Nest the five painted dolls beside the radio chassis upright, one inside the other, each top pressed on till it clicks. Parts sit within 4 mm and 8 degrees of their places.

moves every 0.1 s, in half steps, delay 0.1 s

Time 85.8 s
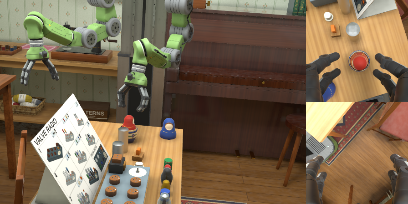C520 R380633664508599491423501437126t518426647i518574647m482574647r482426647e421595727 L486648634487594468407499536068t518542646i518458647m482458647r482542647e528613719

L555512524502462500500
L554512526502462500500
L554512526502460498500
L554514526502460498500
L554514526500462498500
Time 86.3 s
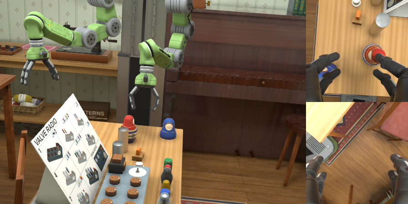C520 R380633664508599491423501437126t518426647i518574647m482574647r482426647e421595727 L500651640499595468400499501068t518542646i518458647m482458647r482542647e533614726

L554512526500462500500
L555512524502462500500
L555514524502460498500
L552514526502460498500
L553512524500462498500
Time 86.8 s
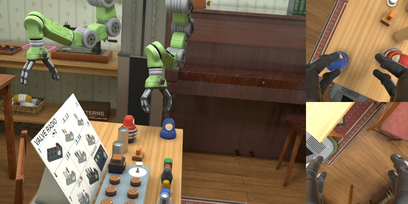C520 R380633664508599491423501437126t518426647i518574647m482574647r482426647e421595727 L514654646510595471406499466068t518542646i518458647m482458647r482542647e536615734

L553512524500464500500
L551512523502464500500
L541508519502470498500
L530506513500480498500
L515504509500490500500
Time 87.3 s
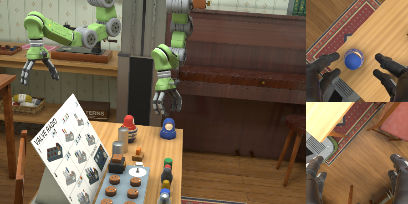C520 R380633664508599491423501437126t518426647i518574647m482574647r482426647e421595727 L527657652518595476422500438068t518542646i518458647m482458647r482542647e537616739

L506502503500496500500
hold
hold
L507518493
L512538488
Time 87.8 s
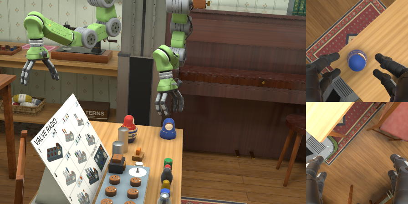C520 R380633664508599491423501437126t518426647i518574647m482574647r482426647e421595727 L529658653520595477425500434068t518542646i518458647m482458647r482542647e537616739

L510552490
L505554495500500500500t500497500i500503500m500503500r500497500
L504552501t500491500i500508500m500508500r500492500
L502542502t500497500i500504500m500504500r500496500
L502524502t500487498i500519497m500519497r500481497
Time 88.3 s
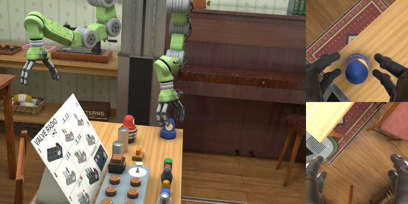C520 R380633664508599491423501437126t518426647i518574647m482574647r482426647e421595727 L531671650520595478425501434062t518539646i518461647m482460647r482540647e537619739

L502508502t500497500i500503500m500503500r500497500
Li500501500m500501500r500499500
L500500502t500493499i500511498m500516497r500484497
Lt500482495i500526492m500529491r500471491
Lt500482495i500526492m500529491r500471491
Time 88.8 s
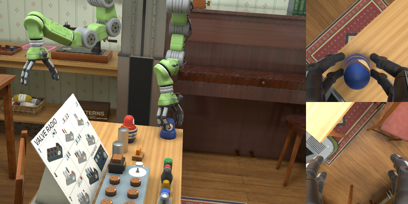C520 R380633664508599491423501437126t518426647i518574647m482574647r482426647e421595727 L531674650520595477425500434045t518531646i518470646m482467646r482533646e537620739

Lt500508502i500488503m500501500r500499500
Lm500500501r500499501
Lr500499501
L502492500m500502500
L500474500m500503500r500497500
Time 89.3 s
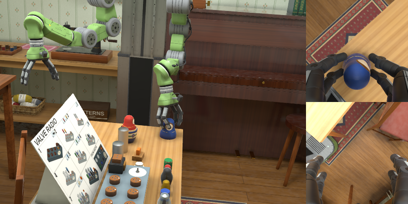C520 R380633664508599491423501437126t518426647i518574647m482574647r482426647e421595727 L531674650520595477425500434044t518531646i518471646m482466647r482534647e537620739

L496454497500502500500i500499500
L486438489500510500500m500504499r500496499
L473430479500518500500
L461424469500526500500m500505499r500496499
L450422461500532500500r500496499
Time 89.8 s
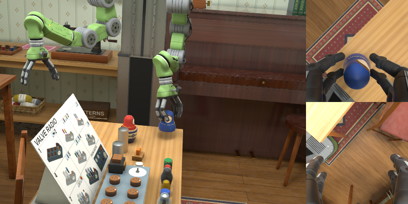C520 R380633664508599491423501437126t518426647i518574647m482574647r482426647e421595727 L528662648518595476420500439047t518532646i518469647m482467647r482533647e536617736

L444426462500536500500r500495499
L440434469500538500500
L439446479500538500500m500506499
L437456487500536502500r500495499
L436468495500536502500r500494499
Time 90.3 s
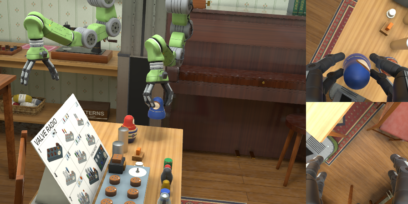C520 R380633664508599491423501437126t518426647i518574647m482574647r482426647e421595727 L513644639511595471405501468047t518532646i518468647m482467647r482533647e532612724

L435476501500538502500m500507499
L434484507500538500500
L435488509500536500500r500493499
L437494513500534502500
L442500516500532502500m500507499
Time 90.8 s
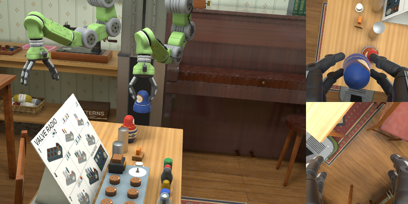C520 R380633664508599491423501437126t518426647i518574647m482574647r482426647e421595727 L495638639501595470400501501047t518532646i518468647m482467647r482533647e529609720

L456504517500524502500m500508499
L472502511502516502500r500492499
L489500506
L498498502500502500500m500508499
hold
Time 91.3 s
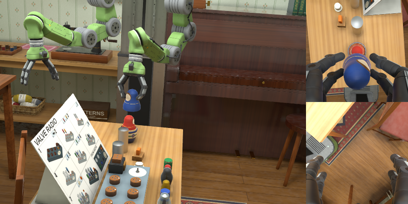C520 R380633664508599491423501437126t518426647i518574647m482574647r482426647e421595727 L485639642494595471402500520047t518532646i518468647m482467647r482533647e527609720

Lm500509499r500491499
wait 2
L504498503
Lm500509498
Lr500490498
Lm500510498
hold
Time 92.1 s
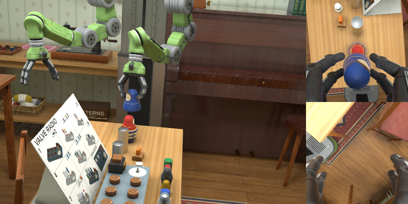C520 R380633664508599491423501437126t518426647i518574647m482574647r482426647e421595727 L485639642495595470402500519047t518532646i518468647m482468647r482533647e527609720

hold
L500504490r500489498
L497512471
L493524458500500502500r500489497
L492534456m500510498
L493546468r500489497
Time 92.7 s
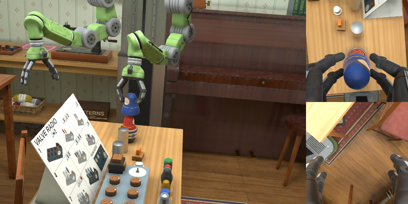C520 R380633664508599491423501437126t518426647i518574647m482574647r482426647e421595727 L483643635494595471402500519047t518532646i518468647m482468647r482532647e525610716

L497554483m500511497
L501556496r500489498
L502552502
L501542504r500488498
L502530502
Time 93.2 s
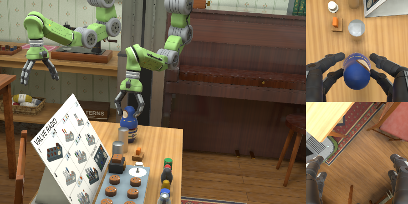C520 R380633664508599491423500437126t518426647i518574647m482574647r482426647e421595727 L483656631494595471402500519047t518532646i518468647m482468646r482532646e525614714

L502522500m500512498
L502518500
L504518503
L503510505
L503500505
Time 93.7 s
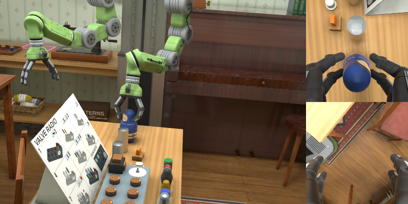C520 R380633664508599491423501437126t518426647i518574647m482574647r482426647e421595727 L483660631494595470402500520047t518532646i518468647m482468646r482532646e525615715

L502488502
L502480502r500487498
L502472502m500513498
L502478502
hold
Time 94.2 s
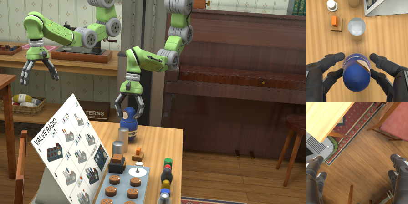C520 R380633664508599491423501437126t518426647i518574647m482574647r482426647e421595727 L483657631494595470402500520047t518532646i518468647m482468647r482532647e525614715

hold
hold
hold
hold
L502506502m500514497
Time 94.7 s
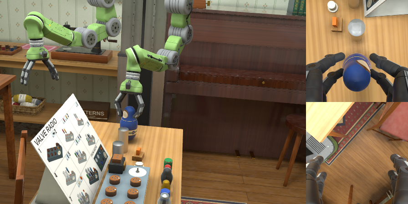C520 R380633664508599491423501437126t518426647i518574647m482574647r482426647e421595727 L483656631494595470402500520047t518532646i518468647m482468647r482532647e525614715

L502512502t500503500i500497500m500511498r500490498
L502516502t500509500i500491500m500504499r500496499
L502512502t500512500i500487500m500498499r500503499
L502508502i500490500m500496499r500505499
Lm500494499r500506499
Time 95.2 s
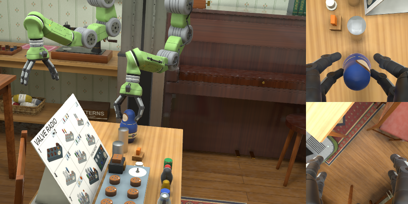C520 R380633664508599491423501437126t518426647i518574647m482574647r482426647e421595727 L483659631494595470402500520066t518541646i518459647m482466646r482534646e525615715

Lm500492500r500507500
Lm500492501r500507501
Lr500506501
hold
L502496500m500498500
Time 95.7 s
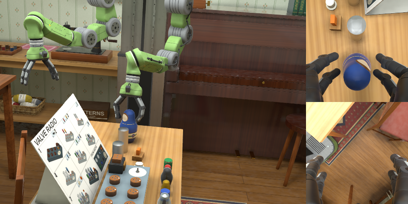C520 R380633664508599491423501437126t518426647i518574647m482574647r482426647e421595727 L483660632494595470402500520072t518544646i518456647m482457647r482543647e525615715

L502476502
L502450502
L504422503
L506404509
L517406529
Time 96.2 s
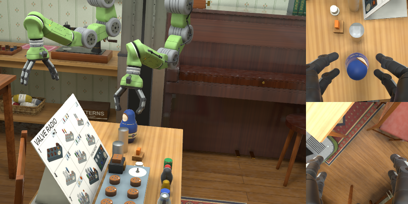C520 R380633664508599491423501437126t518426647i518574647m482574647r482426647e421595727 L483648632494595470402500520072t518544646i518456647m482456647r482544647e525612714

L527422552
L529446554
L523466543
L514484523
hold
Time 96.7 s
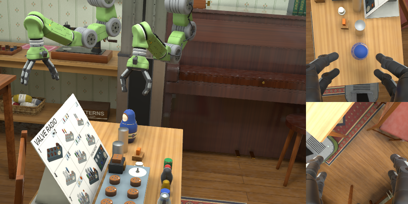C520 R380633664508599491423501437126t518426647i518574647m482574647r482426647e421595727 L488632642493595470402499520072t518544646i518456647m482455647r482544647e528607720

hold
hold
L502498502
hold
hold
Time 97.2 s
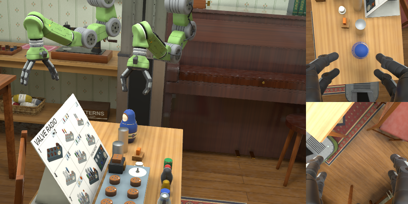C520 R380633664508599491423501437126t518426647i518574647m482574647r482426647e421595727 L488632642494595470402500519072t518544646i518456647m482455647r482544647e528607720

hold
hold
hold
hold
hold
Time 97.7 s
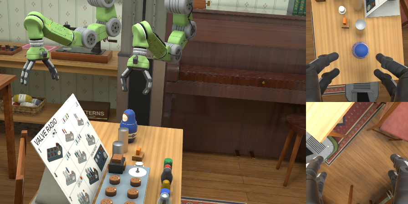C520 R380633664508599491423501437126t518426647i518574647m482574647r482426647e421595727 L489632642494595470402500520072t518544646i518456647m482455647r482544647e528607720

hold
hold
hold
hold
hold
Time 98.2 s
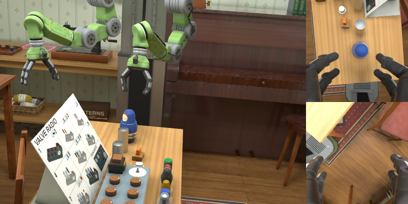C520 R380633664508599491423501437126t518426647i518574647m482574647r482426647e421595727 L489632642494595470402500520072t518544646i518456647m482455647r482544647e528607720

done
